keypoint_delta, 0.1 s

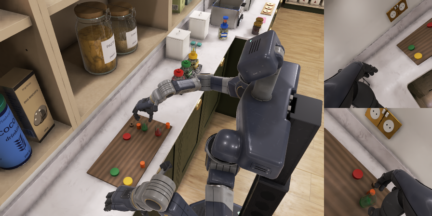R -92 945 936, 0 100 0, -96 0 27, 45, tips 15 16 124, 23 77 125, 7 77 125, -10 40 66, -22 39 60. L -102 788 386, 0 100 0, 90 0 -44, 96, tips 15 12 123, 21 -106 124, 4 -106 125, -13 -107 122, -28 -104 102. Base. Camera 1047, 0 68 73, 100 0 0

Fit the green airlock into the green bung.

R500503500t500500500i500500500m500500500r500500500l500500500 L500500500
